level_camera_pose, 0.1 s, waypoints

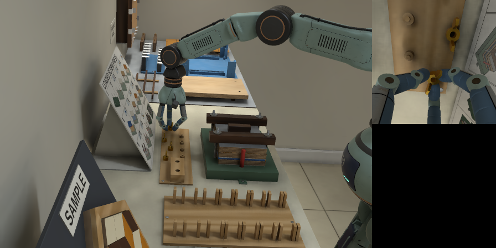R -12 645 1470, -1 100 1, -92 -1 38, 14, tips 0 -15 146, 12 8 145, -12 8 145. Base. Camera 671, 3 40 92, 100 -7 0
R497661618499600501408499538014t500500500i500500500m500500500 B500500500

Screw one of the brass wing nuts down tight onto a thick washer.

R517639615500600501408500538000t500508496i494494496m506494496
